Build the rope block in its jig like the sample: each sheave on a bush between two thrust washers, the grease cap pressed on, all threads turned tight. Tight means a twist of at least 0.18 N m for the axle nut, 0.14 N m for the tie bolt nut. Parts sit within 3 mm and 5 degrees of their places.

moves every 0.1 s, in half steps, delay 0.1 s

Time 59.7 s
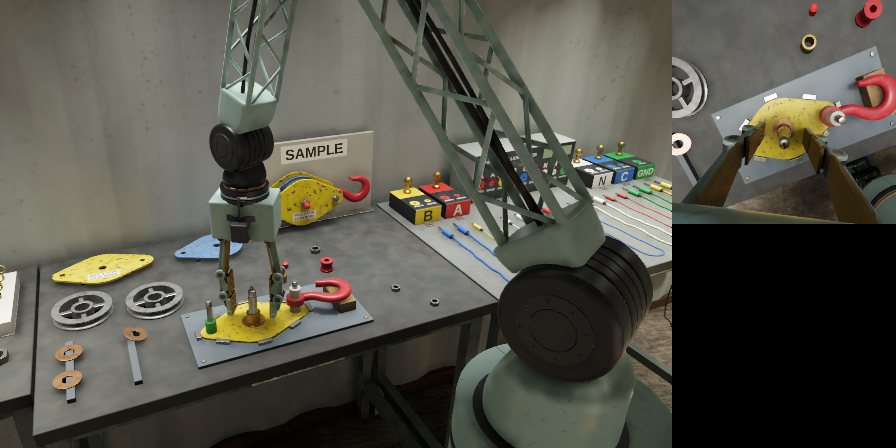C526 R458654482500600500599500490097e497463448

R496408501500500500537
R486424503
R456452514
R428474525
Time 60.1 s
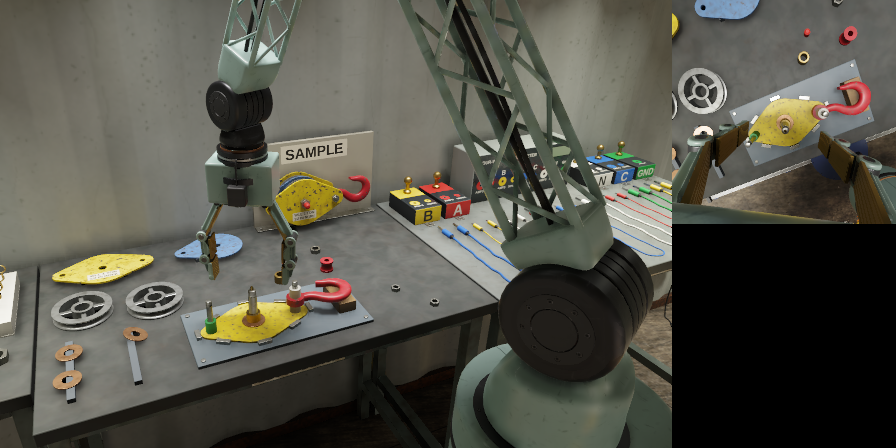C526 R456638482499600501599501490134e505455440

R406492534
R398500537
R394502536
R394504536
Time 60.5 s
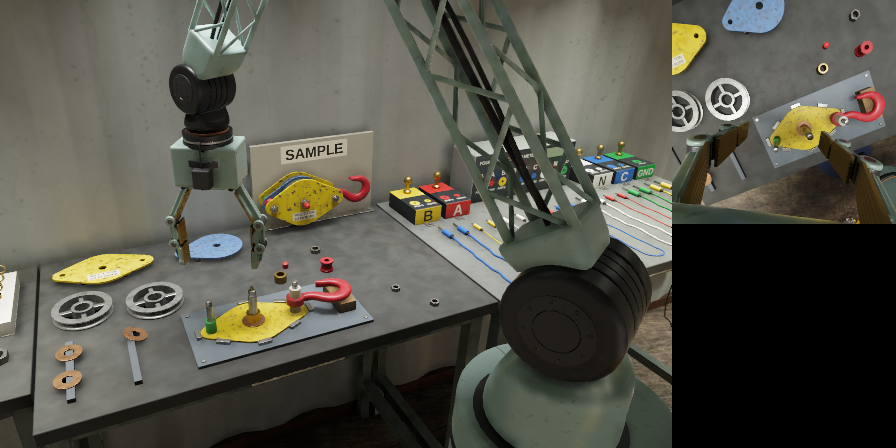C526 R437636489501600500599499490134e494462443

R396502535
R396502535
R396508537
R404516534
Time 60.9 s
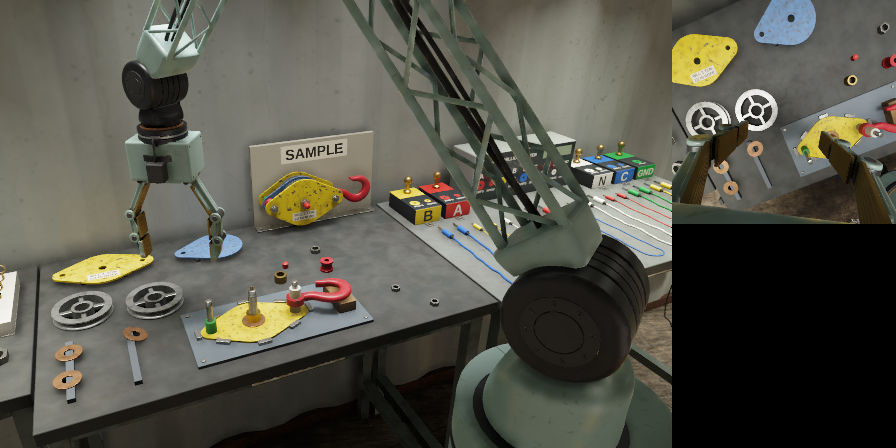C526 R416636496502600499599498490134e482472447

R425542527
R451568517
R476586509
R493586503
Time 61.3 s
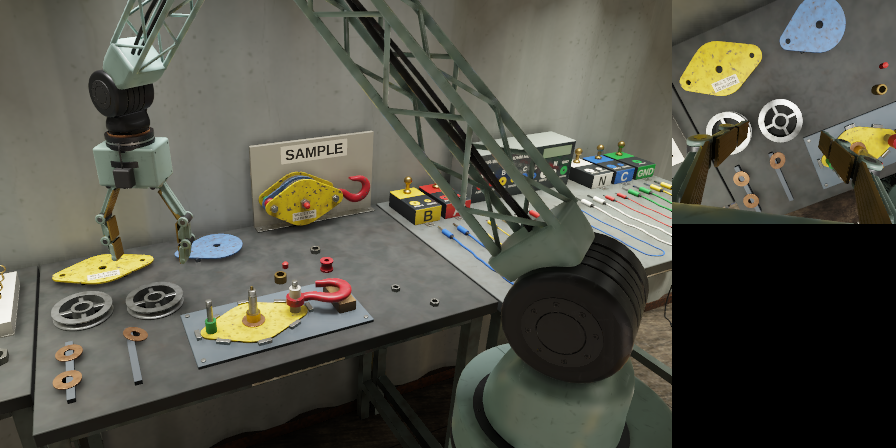C526 R402646501502600499599498490134e471483452

R500566500
R502542499
R502518499
hold
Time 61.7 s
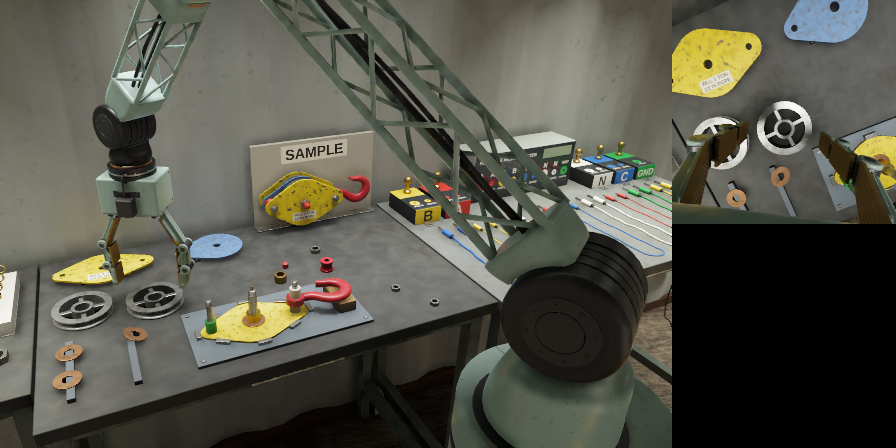C526 R401658501500600500599500490134e468488455

hold
hold
hold
hold
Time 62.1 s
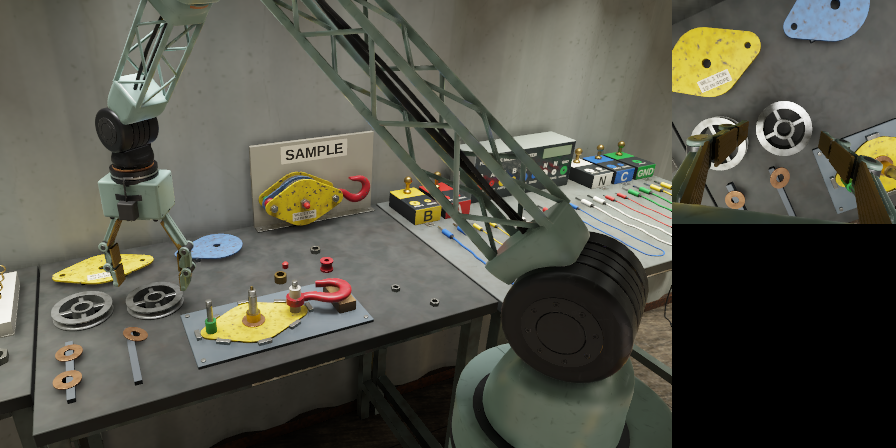C526 R401658501500600500599500490134e468488455

hold
R501518502
R501534502
R499546503
R498542501
R500534500
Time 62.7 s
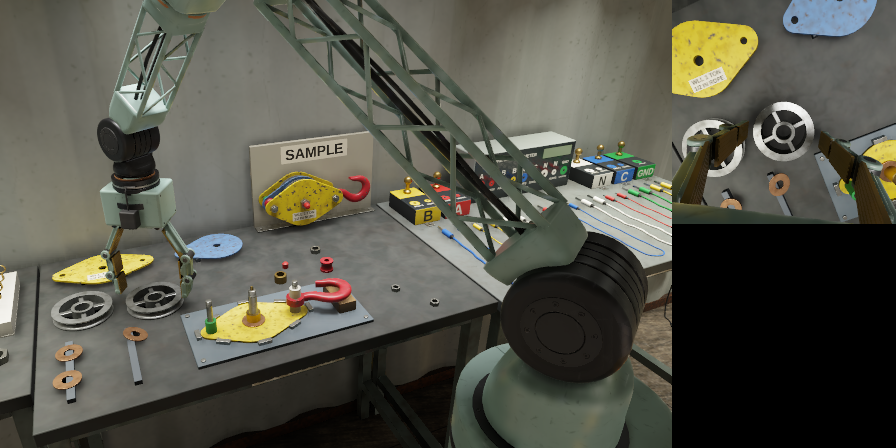C526 R401665501500600500599500490134e465492457

R502526499
R500510500
hold
hold
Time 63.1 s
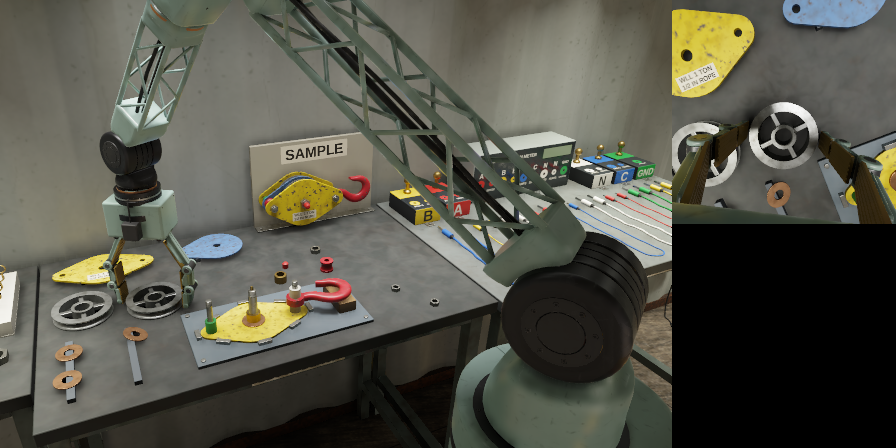C526 R401669501500600500599500490134e464494458

R500500500
hold
hold
R500500500500500500472
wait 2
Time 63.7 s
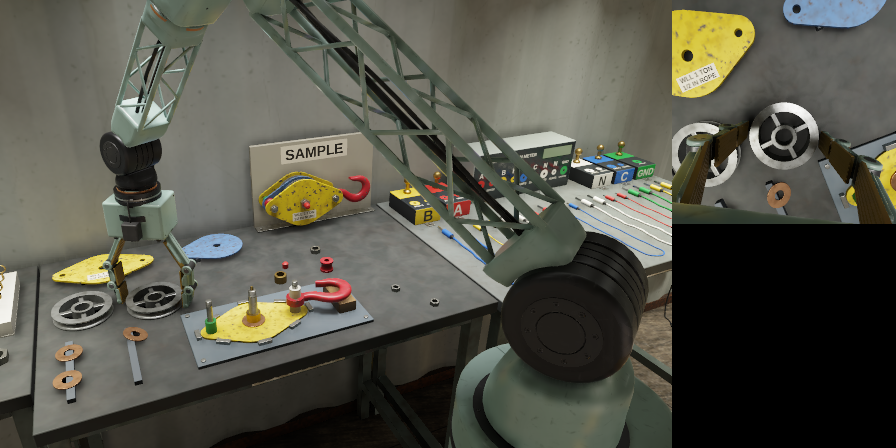C526 R401669501500600500599500490127e464494458

hold
hold
hold
R500496500
R500476500
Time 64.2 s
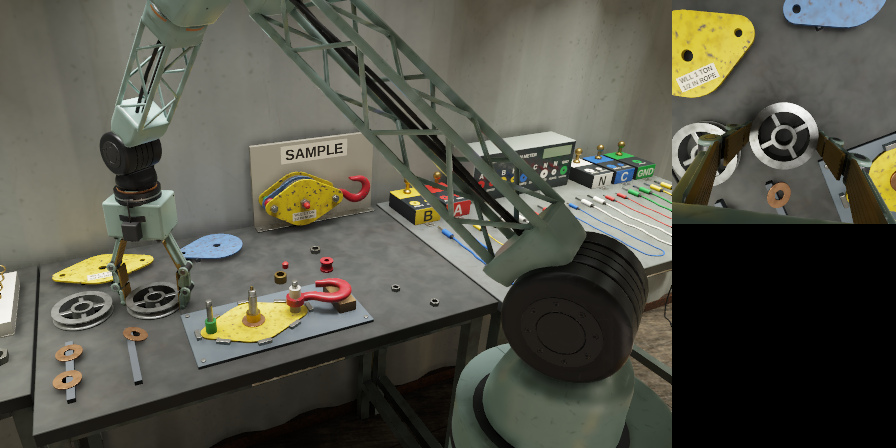C526 R402669501500600500599500490117e464494458

R502450499
R513416495
R526394490
R549396483
